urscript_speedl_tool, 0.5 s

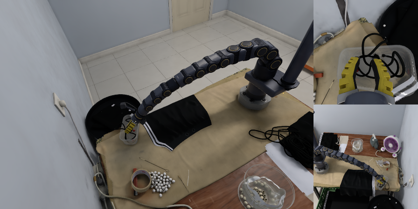R -224 742 530, -66 72 -21, 9 35 93, 28. Camera 802, -8 74 67, 99 11 0

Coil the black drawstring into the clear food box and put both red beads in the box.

speedl(in_tool([-0.004, 0.003, 0.032, 0.01, -0.01, 0.01]), a=5)
rq_move(178)
